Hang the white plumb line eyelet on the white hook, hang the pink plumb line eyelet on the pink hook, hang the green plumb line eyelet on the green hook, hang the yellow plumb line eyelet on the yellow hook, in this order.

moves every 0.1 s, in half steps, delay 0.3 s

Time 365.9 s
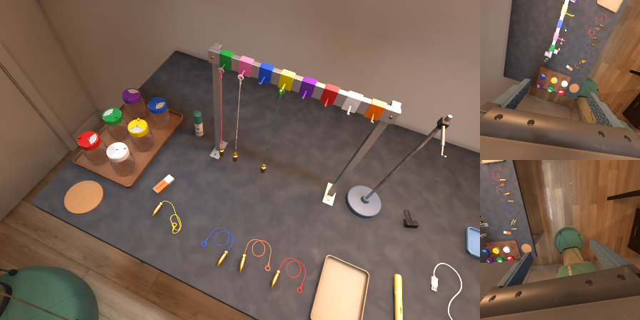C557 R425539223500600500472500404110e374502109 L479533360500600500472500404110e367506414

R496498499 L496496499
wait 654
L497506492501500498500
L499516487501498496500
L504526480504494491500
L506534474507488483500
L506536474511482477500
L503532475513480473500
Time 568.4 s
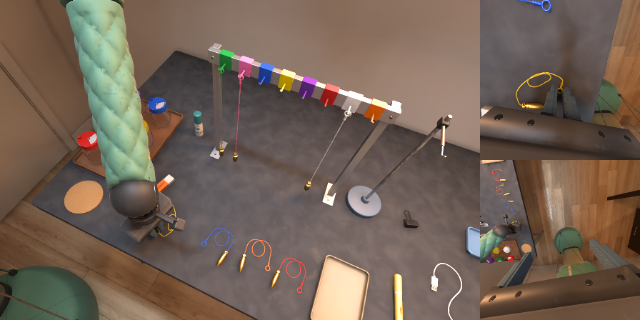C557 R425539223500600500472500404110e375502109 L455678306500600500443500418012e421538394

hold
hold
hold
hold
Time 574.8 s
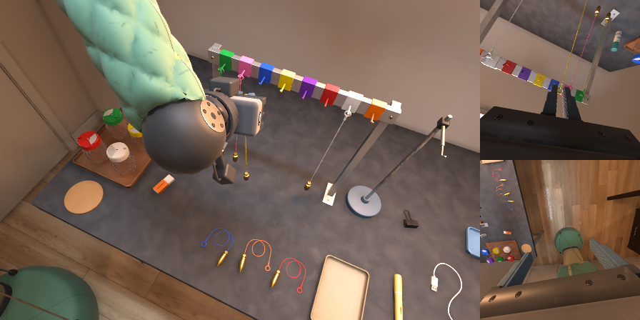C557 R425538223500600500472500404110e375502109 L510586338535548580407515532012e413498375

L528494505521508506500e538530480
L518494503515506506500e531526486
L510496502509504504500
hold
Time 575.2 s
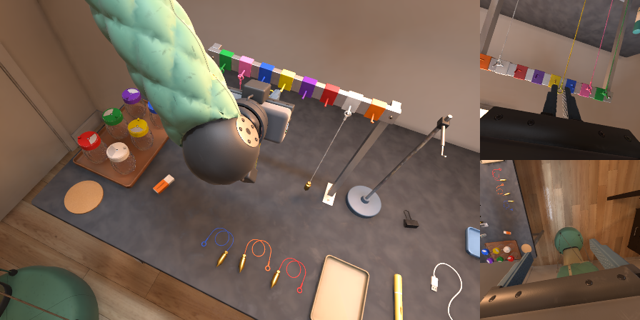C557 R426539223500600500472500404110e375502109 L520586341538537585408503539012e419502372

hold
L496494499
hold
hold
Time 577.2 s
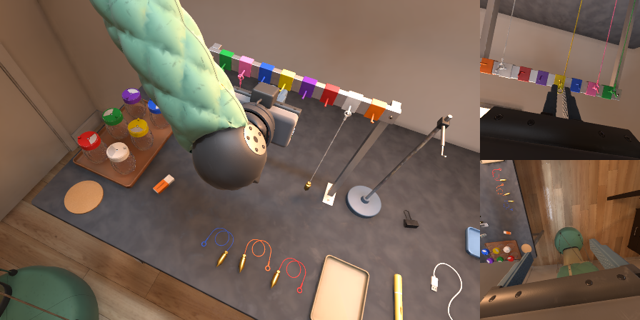C557 R425539223500600500472500404110e375502109 L521586341538534586409500541012e420503371

hold
hold
hold
hold
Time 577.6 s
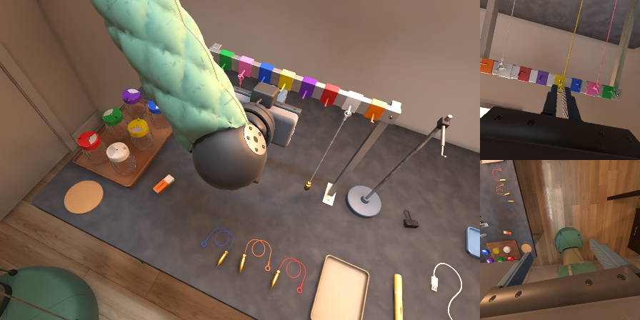C557 R425539223500600500472500404110e375502109 L521586341538534586409500541012e420503371

hold
hold
hold
hold
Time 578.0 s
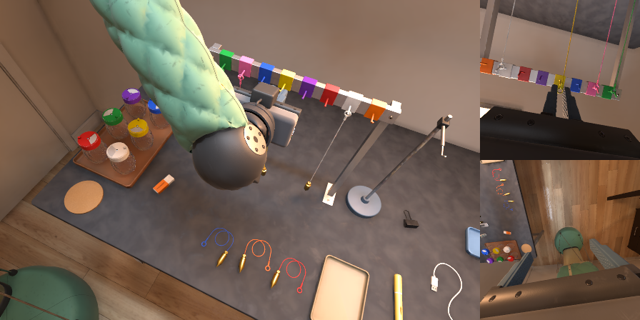C557 R425539223500600500472500404110e375502109 L521586341538534586409500541012e420503371

hold
hold
hold
hold
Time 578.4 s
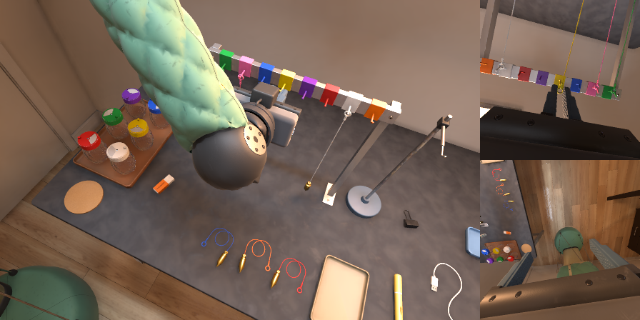C557 R425539223500600500472500404110e375502109 L521586341538534586409500541012e420503371

hold
hold
hold
hold
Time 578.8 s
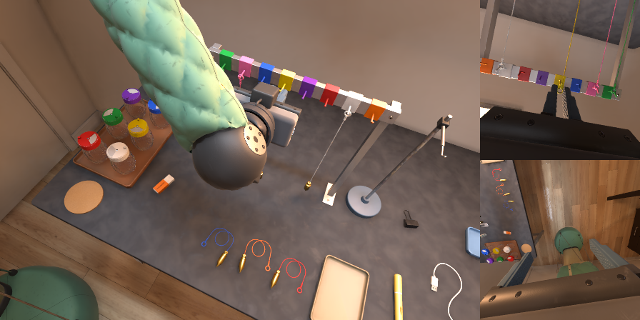C557 R425539223500600500472500404110e375502109 L521586341538534586409500541012e420503371

hold
hold
hold
hold
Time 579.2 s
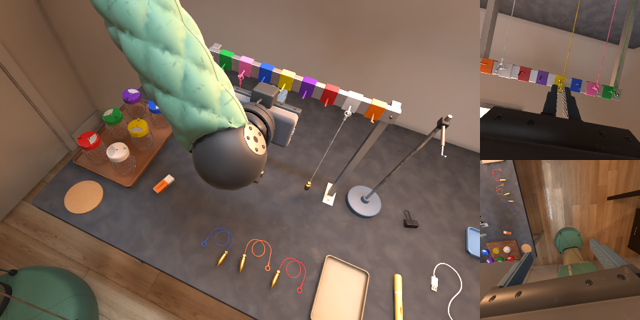C557 R425539223500600500472500404110e375502109 L521586341538534586409500541012e420503371

hold
hold
hold
hold
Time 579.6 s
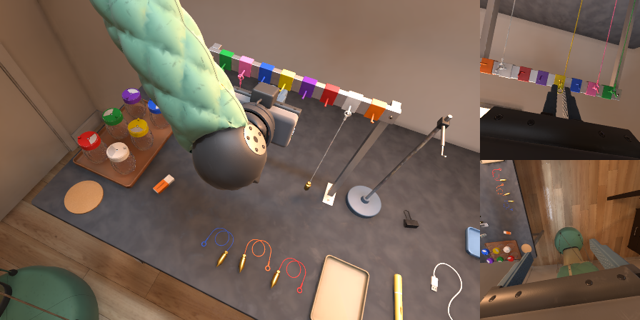C557 R425539223500600500472500404110e375502109 L521586341538534586409500541012e420503371

hold
hold
hold
L500496504
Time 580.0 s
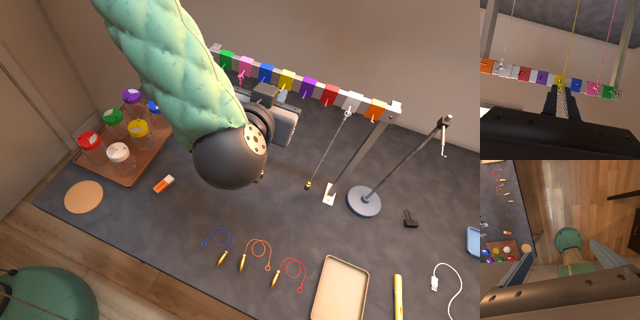C557 R425539223500600500472500404110e375502109 L521586341538534586409500541012e420503371

L503498510500498500500
L504502512
L504504512
L504506512503500499500
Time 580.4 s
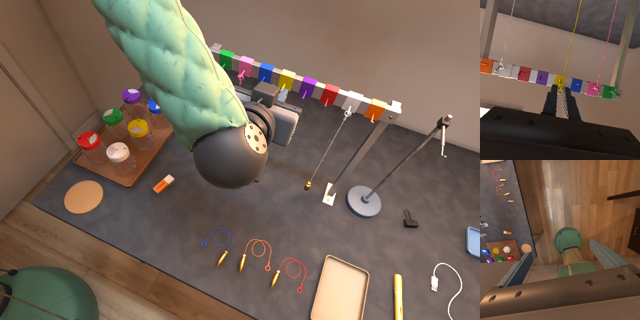C557 R425538223500600500472500404110e375502109 L522586342538535586409500540012e420503371

L504508512505500498500
L502510512513500494500
L500508511518500492500
L502506507523500490500
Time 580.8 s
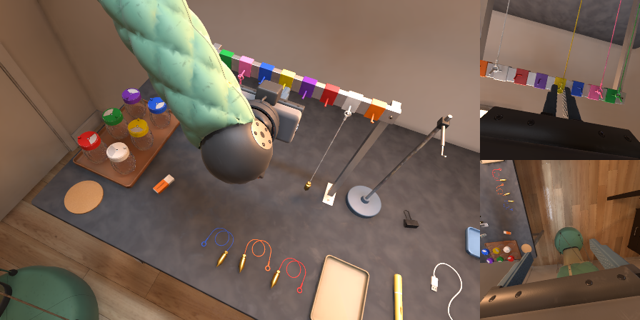C557 R425539223500600500472500404110e375502109 L523588345538533586408500540012e421504371

L502500505526500489500
L500500504526500489500
L499500504521500489500
L497496503514500492500
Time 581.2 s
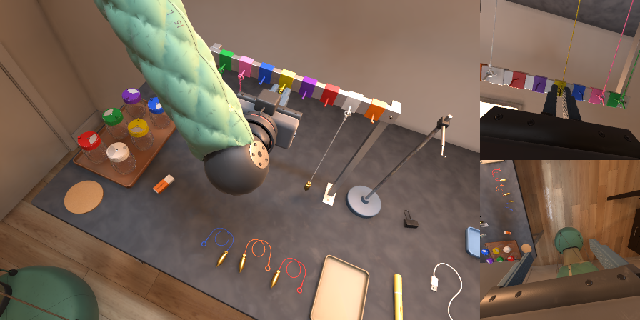C557 R426539223500600500472500404110e375502109 L525590347539516590408500540012e425504365

hold
hold
hold
L497496497
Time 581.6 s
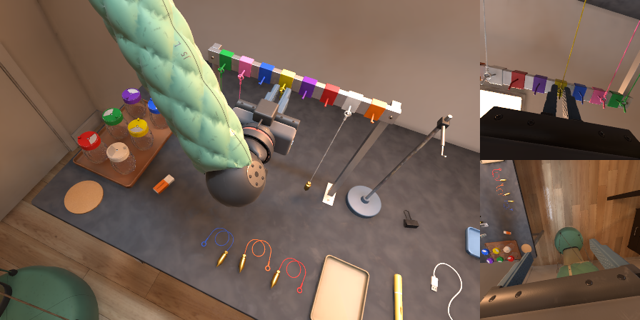C557 R426539223500600500472500404110e375502110 L525591348540505592408500540012e428505361

hold
L497496497
hold
L496496499
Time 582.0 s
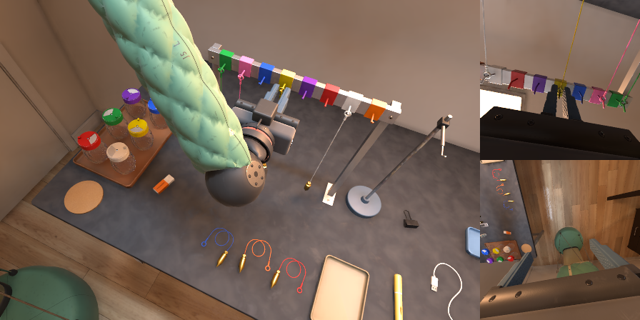C557 R425538223500600500472500404110e375502109 L525591348540505592408500540012e428505360

hold
L496496499
hold
hold
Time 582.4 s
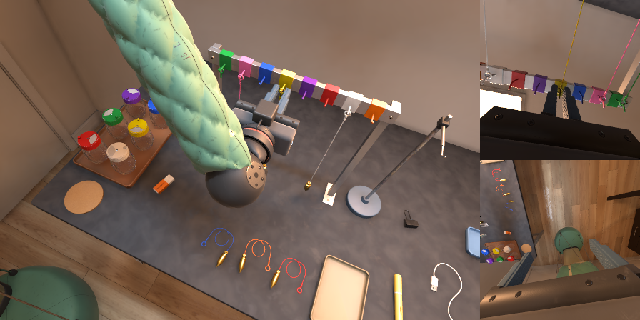C557 R425539223500600500472500404110e375502109 L525591348540505592408500540012e428505360

hold
hold
hold
hold
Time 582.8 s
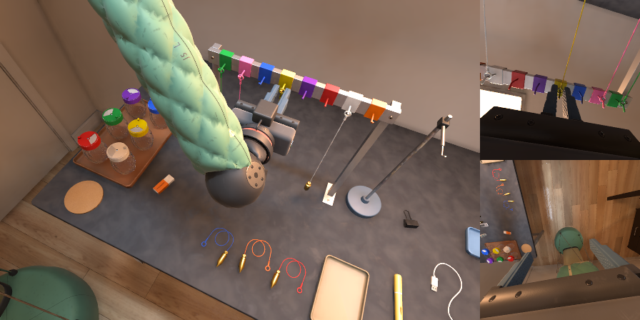C557 R425539223500600500472500404110e375502109 L525591348540505592408500540012e428505360

hold
hold
hold
hold
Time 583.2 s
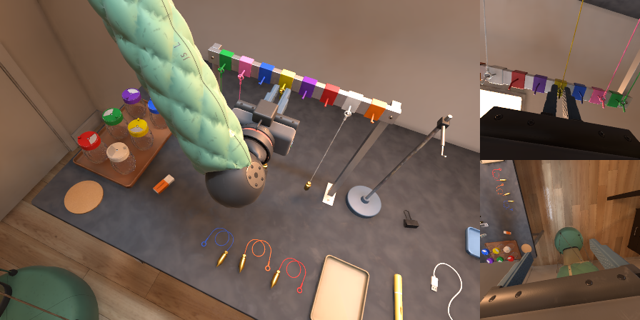C557 R425539223500600500472500404110e375502109 L525591348540505592408500540012e428505360

hold
hold
hold
hold
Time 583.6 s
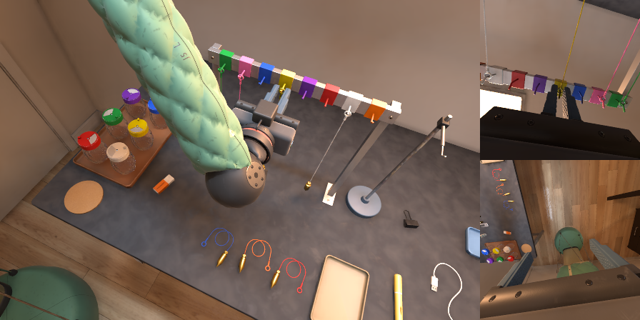C557 R425539223500600500472500404110e375502109 L525591348540505592408500540012e428505360

hold
hold
hold
hold
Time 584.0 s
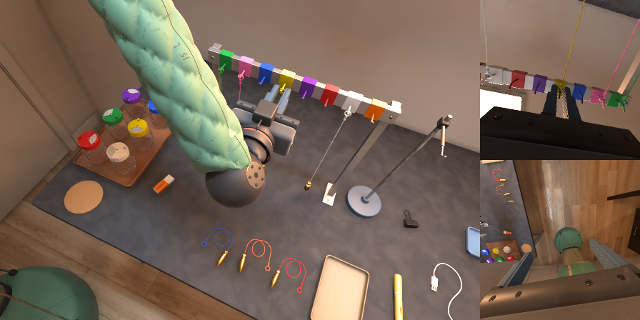C557 R425539223500600500472500404110e375502109 L525591348540505592408500540012e428505360

hold
hold
hold
hold
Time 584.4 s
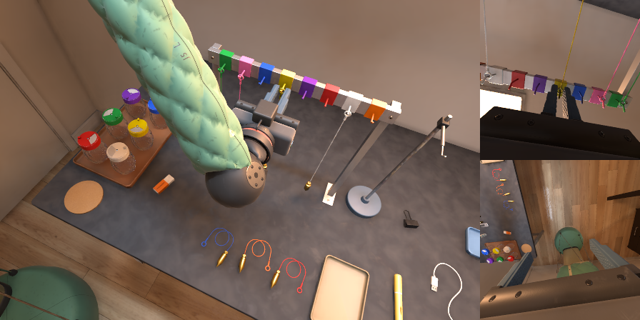C557 R425539223500600500472500404110e375502109 L525591348540505592408500540012e428505360

hold
hold
hold
hold
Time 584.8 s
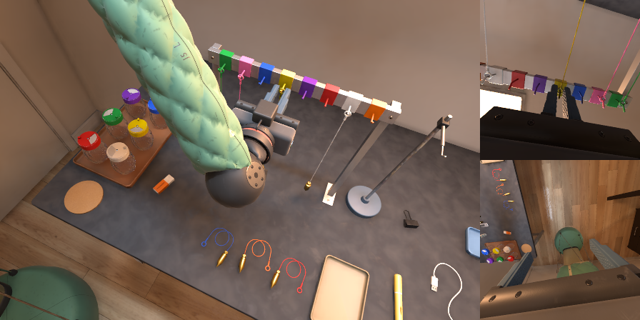C557 R425539223500600500472500404110e375502109 L525591348540505592408500540012e428505360

hold
hold
hold
hold
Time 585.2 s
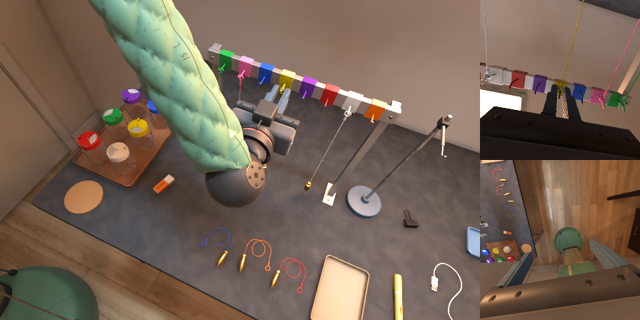C557 R425539223500600500472500404110e375502109 L525591348540505592408500540012e428505360

hold
L496496499500500500514
hold
hold
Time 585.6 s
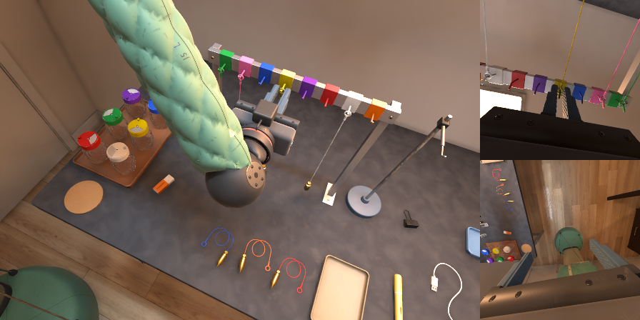C557 R425539223500600500472500404110e375502109 L525591348540505592408500540012e428505360

hold
hold
L494496493
L491496484
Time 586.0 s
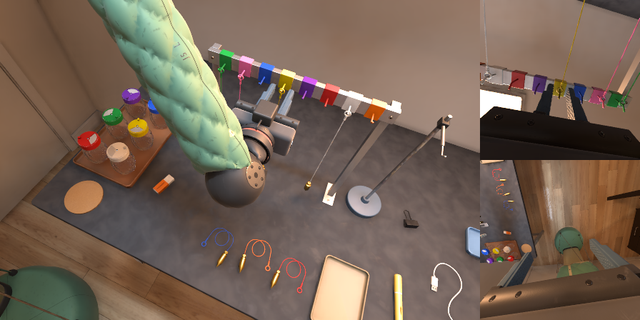C557 R425539223500600500472500404110e375502109 L525591348540505592408500540026e428505360

L483494467497500501500
L474492451495500502517
L468478438487500506500
L467460431477500510524
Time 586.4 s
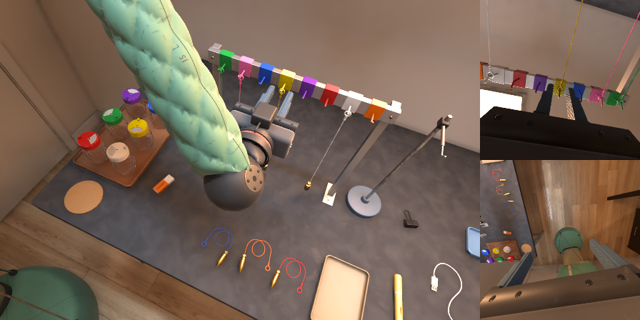C557 R425539223500600500472500404110e375502109 L524591346540505592408500540026e428504360

L467450436471500512500
L471448448474500511500e487492512
L479458460482500508500
L487472473491500505500
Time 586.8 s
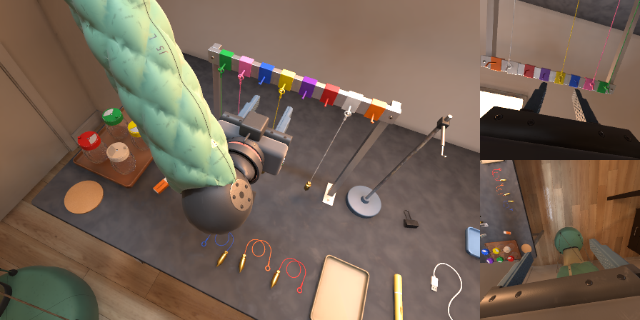C557 R426539223500600500472500404110e375502109 L518586333540519590409500540050e426501359

L493486484
hold
L497494497
hold
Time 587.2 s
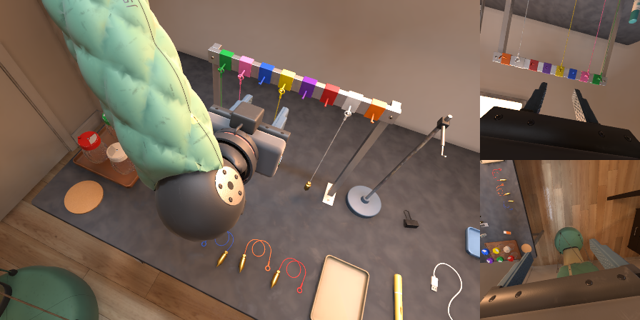C557 R425538223500600500472500404110e375502110 L514579325538531587409500540050e422498362

L496494500498500499500
hold
L496496499
hold
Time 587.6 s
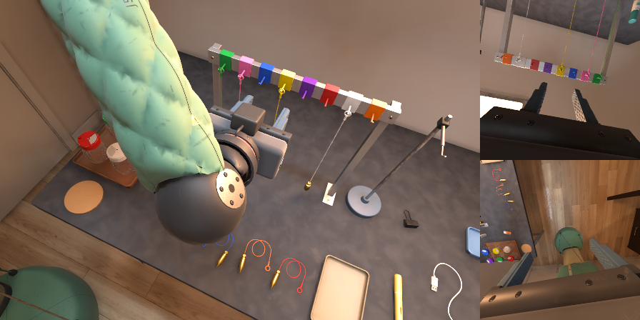C557 R425539223500600500472500404110e375502110 L515579325538531587408500540050e422497362

hold
hold
hold
hold
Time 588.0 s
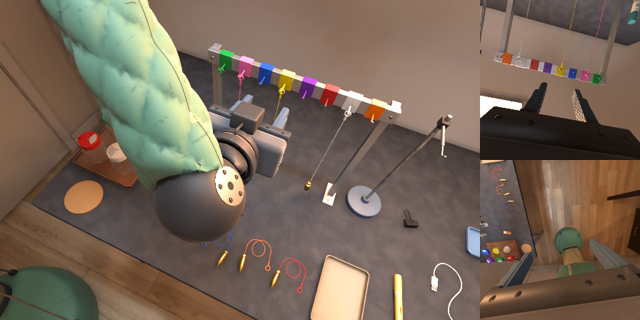C557 R426539223500600500472500404110e375502110 L515579325538531587409500540050e422498362

hold
hold
hold
hold
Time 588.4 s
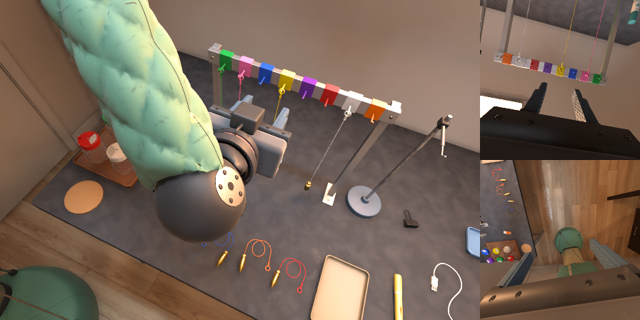C557 R425538223500600500472500404110e375502110 L514579325538531587409500540050e422497362

hold
hold
hold
hold
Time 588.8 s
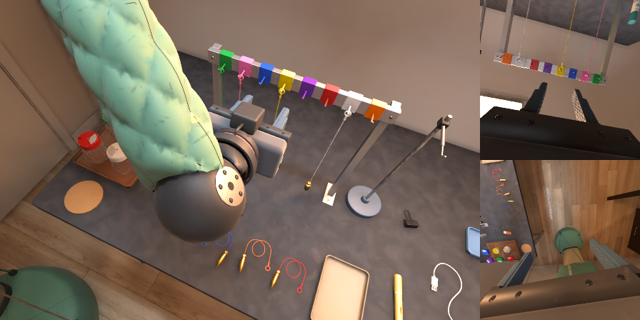C557 R425539223500600500472500404110e375502110 L515579325538531587409500540050e422498362

hold
hold
hold
hold
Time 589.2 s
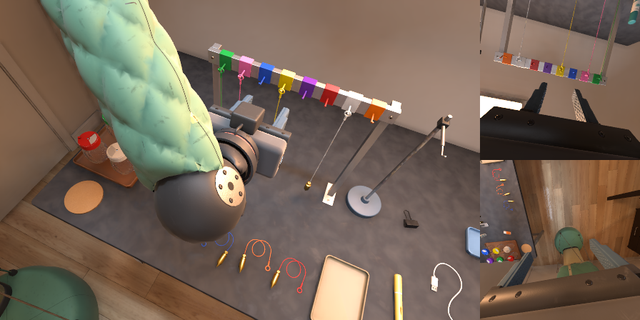C557 R425539223500600500472500404110e375502110 L514579325538531587409500540050e422497362

hold
hold
hold
hold
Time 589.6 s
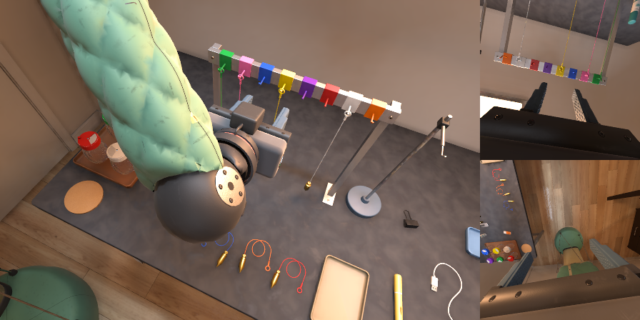C557 R425539223500600500472500404110e375502110 L515579325538531587409500540050e422498362

hold
hold
hold
hold
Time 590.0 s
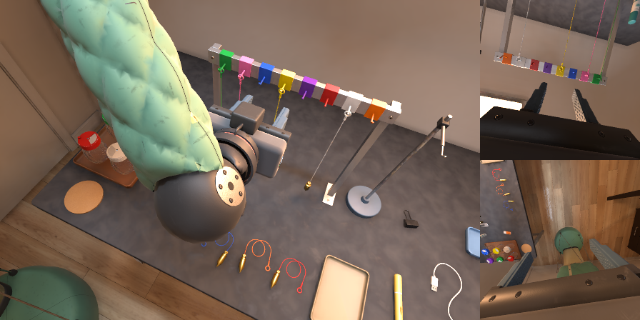C557 R425539223500600500472500404110e375502110 L514579325538531587409500540050e422497362

hold
hold
hold
hold
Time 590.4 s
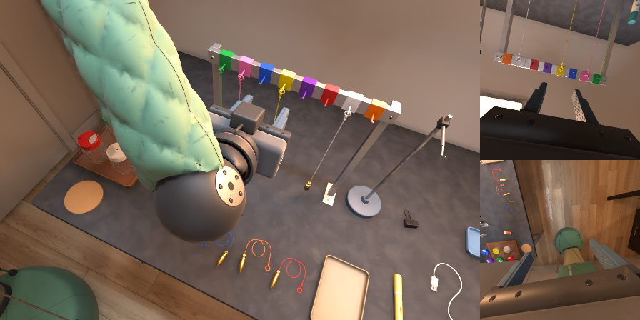C557 R425539223500600500472500404110e375502110 L514579325538531587409500540050e422498362

hold
hold
hold
hold
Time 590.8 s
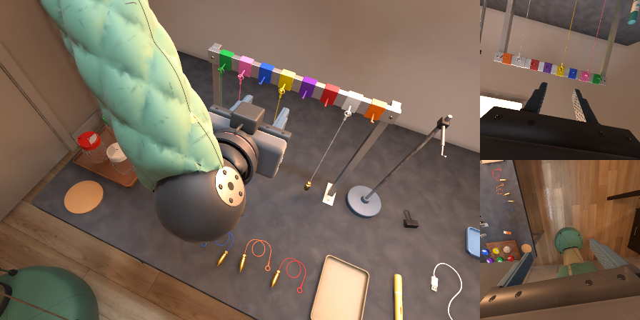C557 R425539223500600500472500404110e375502110 L514579325538531587409500540050e422497362

hold
hold
hold
hold
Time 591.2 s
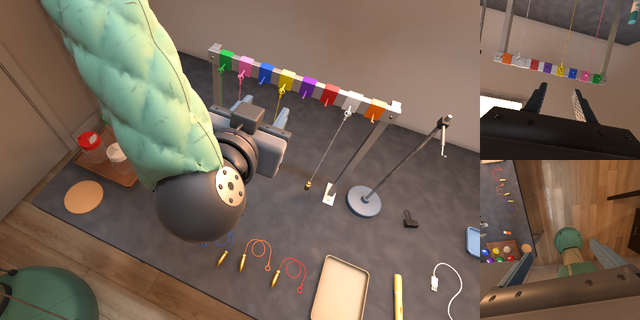C557 R425539223500600500472500404110e375502110 L514579325538531587409500540050e422498362

hold
hold
hold
hold
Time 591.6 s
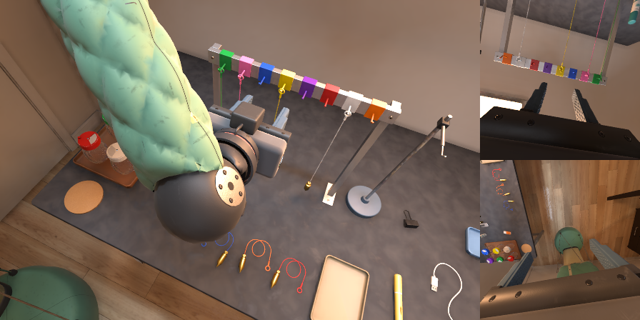C557 R425539223500600500472500404110e375502110 L514579325538531587409500540050e422497362

hold
hold
hold
hold
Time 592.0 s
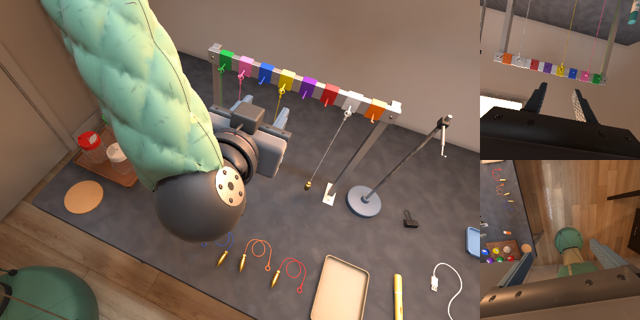C557 R425539223500600500472500404110e375502110 L514579325538531587409500540050e422497362

hold
hold
hold
hold
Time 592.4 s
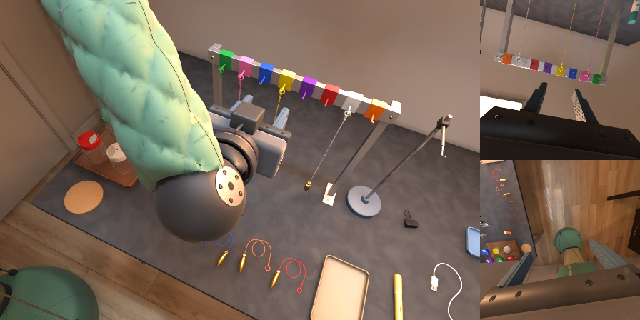C557 R425539223500600500472500404110e375502110 L514579325538531587409500540050e422497362

hold
hold
hold
hold
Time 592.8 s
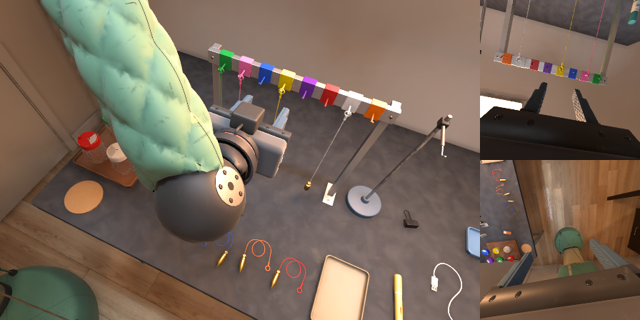C557 R425539223500600500472500404110e375502110 L514579325538531587409500540050e422498362

hold
hold
hold
hold
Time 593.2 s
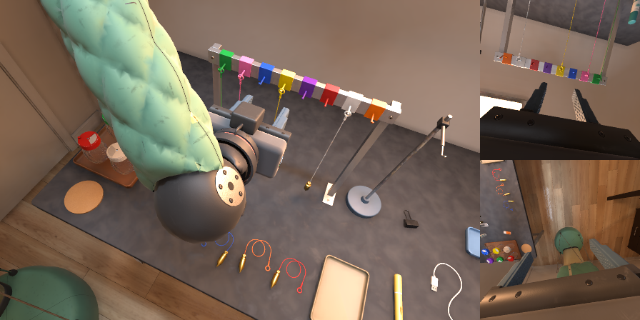C557 R425539223500600500472500404110e375502110 L514579325538531587409500540050e422497362

hold
hold
hold
hold
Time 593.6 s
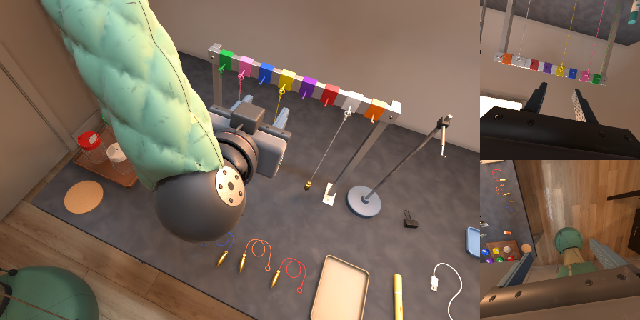C557 R425539223500600500472500404110e375502110 L514579325538531587409500540050e422498362

hold
hold
hold
hold
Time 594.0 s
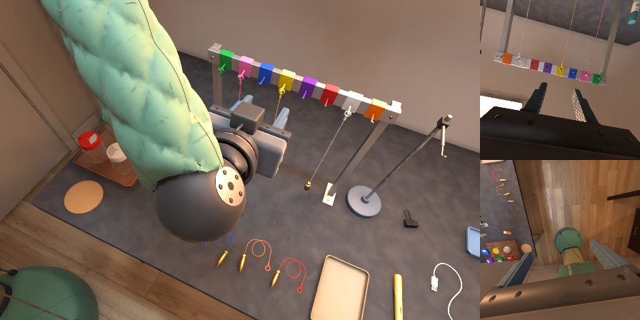C557 R425539223500600500472500404110e375502110 L514579325538531587409500540050e422497362

hold
hold
hold
hold
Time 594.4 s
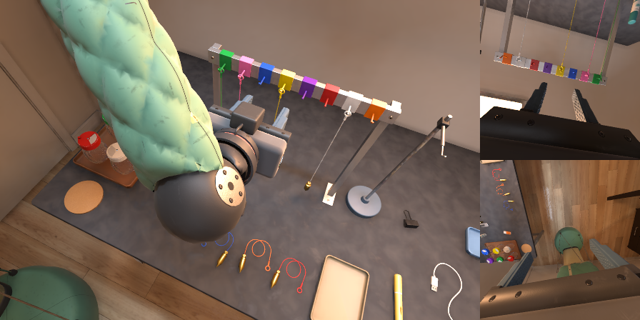C557 R425539223500600500472500404110e375502110 L514579325538531587409500540050e422497362

hold
